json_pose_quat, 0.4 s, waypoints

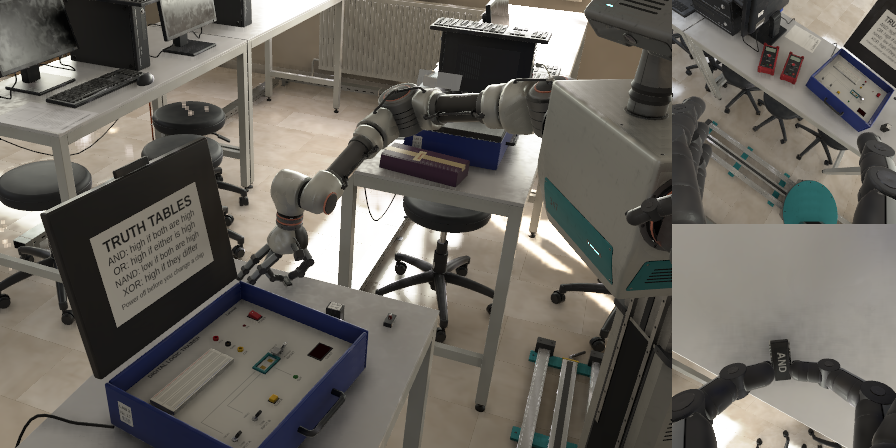R 604 -363 21, 6 2 -100, 97 25 6, 11, tips 0 -17 129, 23 103 128, 0 12 131, -23 103 128. L 275 438 565, 73 -9 -68, -1 -99 13, 126, tips 0 76 145, 23 -74 147, 0 -74 147, -23 -74 147. Camera 737 996 944, -16 -86 -49, -99 16 4
{"right": {"position": [0.604, -0.363, 0.021], "rotation": [0.019, 0.610, 0.791, 0.025], "gripper": 0.011, "thumb": [0.000, -0.017, 0.129], "index": [0.023, 0.103, 0.128], "middle": [0.000, 0.012, 0.131], "ring": [-0.023, 0.103, 0.128]}, "left": {"position": [0.275, 0.438, 0.565], "rotation": [0.061, 0.916, 0.022, 0.397], "gripper": 0.126, "thumb": [0.000, 0.076, 0.145], "index": [0.023, -0.074, 0.147], "middle": [0.000, -0.074, 0.147], "ring": [-0.023, -0.074, 0.147]}}

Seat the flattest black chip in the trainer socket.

{"right": {"position": [0.564, -0.314, 0.130], "rotation": [0.018, 0.628, 0.778, 0.026], "gripper": 0.000, "thumb": [0.000, -0.012, 0.127], "middle": [0.000, 0.005, 0.127]}, "left": {"position": [0.274, 0.438, 0.565]}}
